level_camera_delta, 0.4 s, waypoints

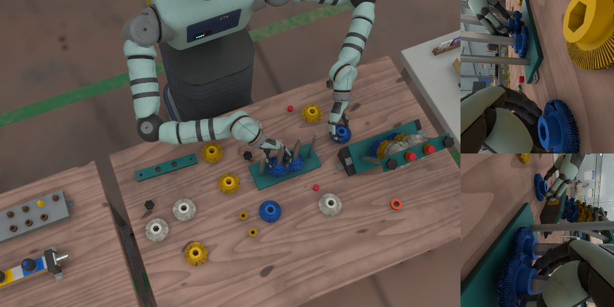R 135 1473 583, 15 81 -56, 98 -6 17, 31, tips 13 22 104, 18 64 106, 4 67 105. L 367 1500 717, 44 81 -39, 59 6 80, 51, tips 13 -8 105, 18 -71 105, 3 -71 105. Base. Camera 1525, -1 92 39, 100 1 0

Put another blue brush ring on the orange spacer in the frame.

R500501500500500500485t502514496i499483497m500500500 L500500500500500500487t502490500i500508500m500505500 B500500500
